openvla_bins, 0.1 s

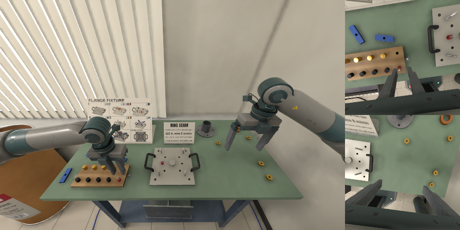R 307 139 499, 0 81 58, 100 0 0, 128. L -248 259 530, 0 81 59, 100 0 0, 32. Base. Head 0 35. Camera 757, 0 -81 -58

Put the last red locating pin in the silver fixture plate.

128 128 128 128 128 128 255 127 132 131 128 128 128 64 128 128 128 128 128
